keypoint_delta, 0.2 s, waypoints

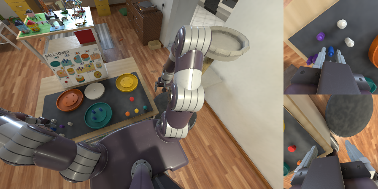R 159 648 420, 0 100 0, 100 0 -7, 94. L -645 747 154, 1 100 0, 36 0 93, 35. Base. Camera 1570, 0 86 51, 100 0 0

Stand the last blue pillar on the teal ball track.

R501500500500500499500501502 L502516500498500500497500500 B500500500
